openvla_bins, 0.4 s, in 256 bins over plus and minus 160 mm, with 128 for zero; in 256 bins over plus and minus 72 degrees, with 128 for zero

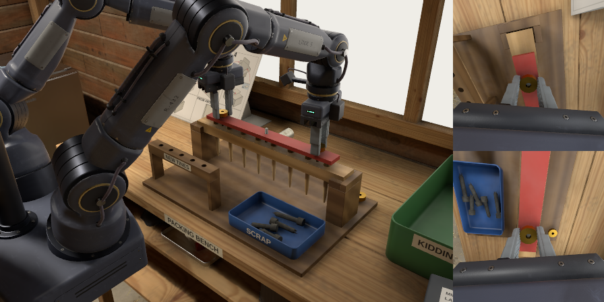R 207 -11 991, 4 87 49, 55 -42 72, 27. L -11 -104 1175, 4 88 48, 86 -27 42, 28. Base. Camera 1492, -4 -87 -48

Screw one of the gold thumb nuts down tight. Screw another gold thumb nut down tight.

128 128 128 132 207 173 39 128 128 128 132 209 172 39 128 128 128
